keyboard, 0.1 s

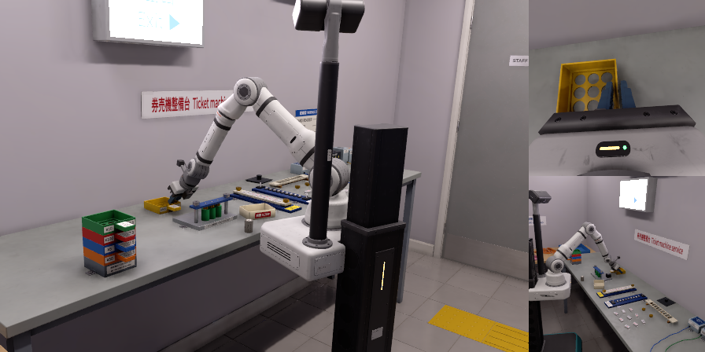R -353 548 1863, -52 72 46, 67 1 75, 13. Base. Camera 576, 1 22 97, 100 -4 0

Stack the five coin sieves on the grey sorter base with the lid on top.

> x13
